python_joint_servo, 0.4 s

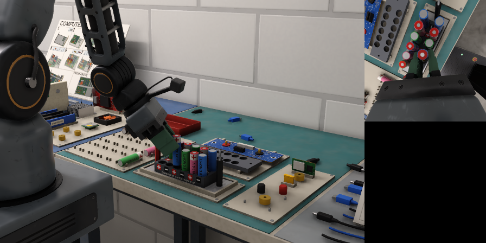R joints -11 27 136 -85 36 151, 415 -41 881, 29 -54 -79, -87 -49 1, 16. Torso joints 515. Base. Camera -319 -603 1213, 78 56 -29, 58 -81 -1
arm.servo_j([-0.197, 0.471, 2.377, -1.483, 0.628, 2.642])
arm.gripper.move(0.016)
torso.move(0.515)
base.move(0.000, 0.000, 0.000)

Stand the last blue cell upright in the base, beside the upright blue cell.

arm.servo_j([-0.189, 0.499, 2.371, -1.519, 0.625, 2.679])
arm.gripper.move(0.000)
